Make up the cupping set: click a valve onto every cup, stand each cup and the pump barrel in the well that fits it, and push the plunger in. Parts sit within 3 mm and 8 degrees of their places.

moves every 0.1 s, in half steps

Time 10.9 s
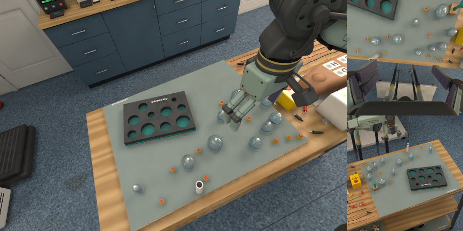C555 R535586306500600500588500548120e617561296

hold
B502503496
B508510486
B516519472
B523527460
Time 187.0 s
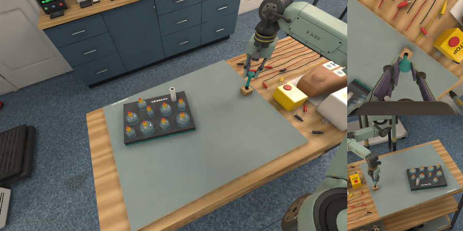C555 R563619379500600500586500449028e618582311

R426440493
R409452492
R401458490
R400466488
R400470488
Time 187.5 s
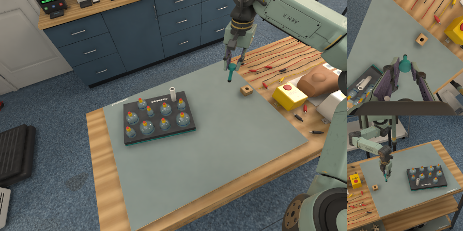C555 R539605376500600500586500449028e601574318

R400472488
R398472489
R398474489
R398478489
R398480489
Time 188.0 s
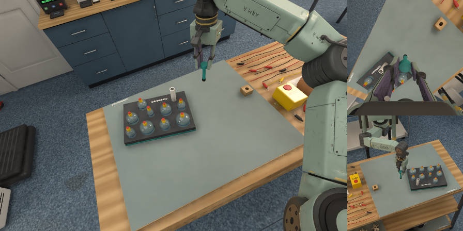C555 R512598373500600500586499448028e580570324

R394482487
R395490489
R398498489
R418512491
R439526494
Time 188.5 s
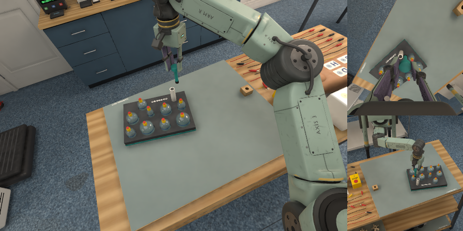C555 R485597370501600500586499449028e556569325

R468532499
R490528499
R500516500
hold
hold
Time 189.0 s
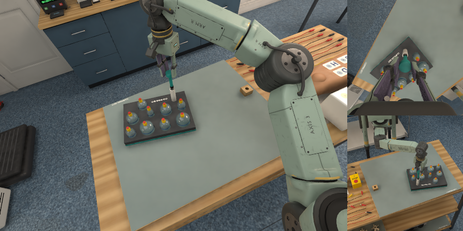C555 R481602370500600500586500449028e554572326

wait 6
R500504500
R498506501
R500510500
R500510500
R500510500
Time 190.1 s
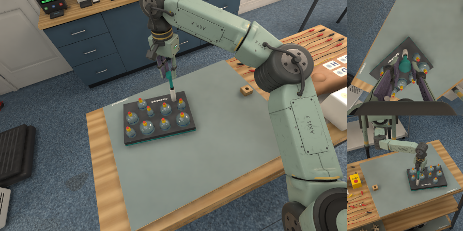C555 R481604370500600500586500449028e555572327

R500508500
hold
R500502500
hold
hold
R500506500
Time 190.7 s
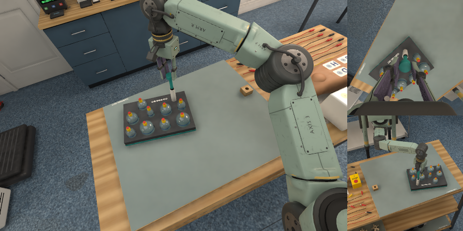C555 R481605370500600500586500449028e555573327

R500516500
R501528502
R500536500
R500540500
R500544500
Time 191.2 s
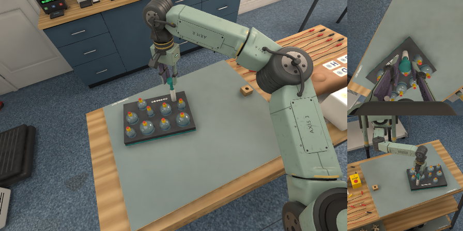C555 R481613370500600500586500449028e557576329

R500540500
R500534500
R500524500
R500518500
R500510500
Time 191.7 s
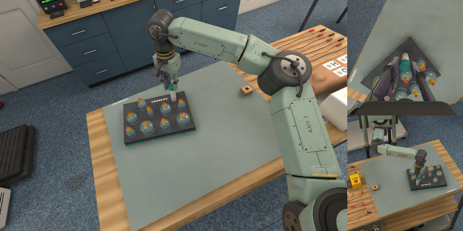C555 R481621370500600500586500449028e560580330

R500506500
hold
R500502500500500500519
hold
hold
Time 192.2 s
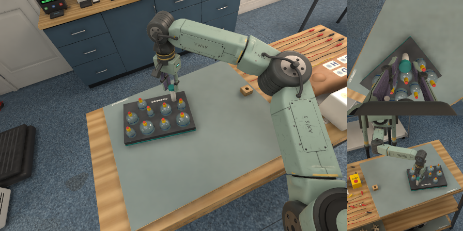C555 R481622370500600500586500449037e560580330

hold
hold
hold
hold
R500488500
R502472499
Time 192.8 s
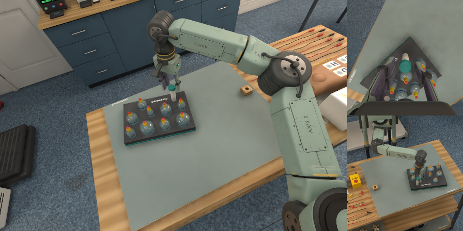C555 R481621370500600500586500449047e560580330

R502448496
R505428492500500500533
R514422474
R526428459
R538440445e546460480
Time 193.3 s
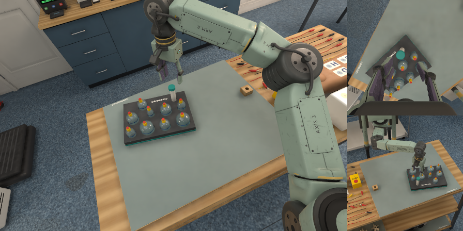C555 R484604365500600500586500449063e561572327

R544454436e558464479
R543470437
R535482447
R524492463
R515496476
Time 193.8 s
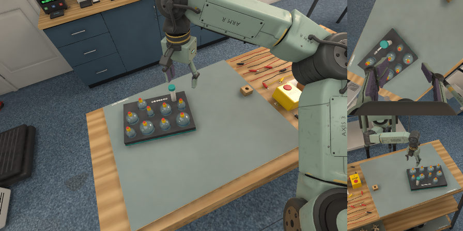C555 R494596351500600501586501449080e574565322

R507498488
hold
hold
hold
hold
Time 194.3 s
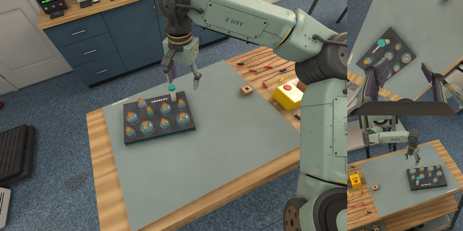C555 R495596349500600500586500449080e575565322

hold
hold
hold
hold
hold
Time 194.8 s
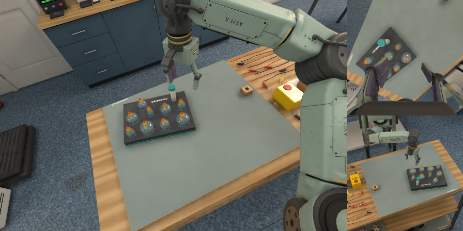C555 R495596349500600500586500449080e575565322

done
